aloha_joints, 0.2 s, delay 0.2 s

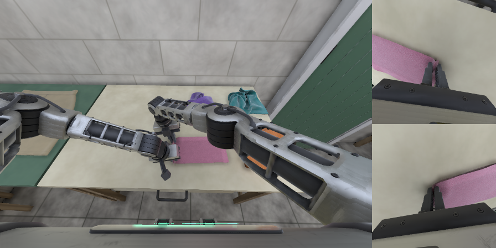R joints 64 -22 -99 26 78 -85 -129, 434 65 797, -16 -22 -96, 5 -98 21, 4. L joints 72 32 -119 114 42 -49 106, 336 56 798, 19 -27 -95, -5 96 -28, 9. Torso joints 469. Base. Head 0 52. Camera 114 0 1335, 62 0 -79, 0 -100 0
[1.259, 0.558, -2.074, 1.982, 0.738, -0.863, 1.857, 0.08, 1.121, -0.388, -1.731, 0.459, 1.354, -1.484, -2.254, 0.04, 0.469, 0.000, 0.000, 0.000, 0.001, 0.907]

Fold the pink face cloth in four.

[1.323, 0.467, -2.040, 2.001, 0.853, -1.005, 1.874, 0.05, 1.162, -0.199, -1.637, 0.776, 1.329, -1.541, -2.161, 0.00, 0.470, 0.000, 0.000, 0.000, 0.001, 0.907]
